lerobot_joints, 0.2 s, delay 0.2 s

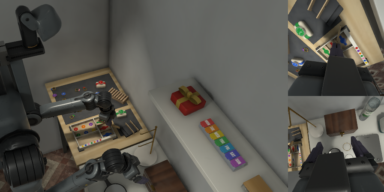R joints -7 -5 6 139 2 -96 -10, 441 -270 283, 58 0 -81, 0 -100 0, 94. L joints 7 -2 -9 94 -16 -95 -24, 484 153 77, 12 0 -99, -75 -66 -9, 2. Torso joints 537. Base. Camera 86 -762 1382, 38 57 -73, 88 -46 10
{"right_j1.pos": -6.8, "right_j2.pos": -5.3, "right_j3.pos": 5.8, "right_j4.pos": 138.5, "right_j5.pos": 2.1, "right_j6.pos": -95.7, "right_j7.pos": -10.0, "right_grip.pos": 100, "left_j1.pos": 6.7, "left_j2.pos": -1.5, "left_j3.pos": -9.3, "left_j4.pos": 94.3, "left_j5.pos": -15.7, "left_j6.pos": -94.7, "left_j7.pos": -23.8, "left_grip.pos": 2, "t1.pos": 537.1, "forward.pos": 0.0, "left.pos": 0.0, "turn_left.pos": 0.0}

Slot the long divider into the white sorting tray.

{"right_j1.pos": -6.7, "right_j2.pos": -5.2, "right_j3.pos": 5.8, "right_j4.pos": 138.5, "right_j5.pos": 2.1, "right_j6.pos": -95.6, "right_j7.pos": -9.9, "right_grip.pos": 100, "left_j1.pos": -8.5, "left_j2.pos": 1.1, "left_j3.pos": -6.8, "left_j4.pos": 110.2, "left_j5.pos": -3.2, "left_j6.pos": -98.1, "left_j7.pos": -5.1, "left_grip.pos": 0, "t1.pos": 537.2, "forward.pos": 0.0, "left.pos": 0.2, "turn_left.pos": 0.0}
